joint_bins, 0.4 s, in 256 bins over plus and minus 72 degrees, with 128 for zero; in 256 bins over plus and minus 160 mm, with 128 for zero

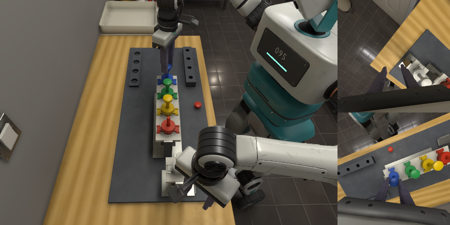R joints 131 39 -120 99 -60 85 99, 451 -206 222, 0 0 -100, 76 65 0, 31. L joints 120 36 -119 73 -64 88 59, 548 268 195, 0 0 -100, 47 -88 0, 50. Torso joints 392. Base. Camera 691 401 777, -23 -57 -79, -93 36 2

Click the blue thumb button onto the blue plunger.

124 128 126 130 125 123 129 41 127 127 128 126 128 128 127 100 128 128 128 128
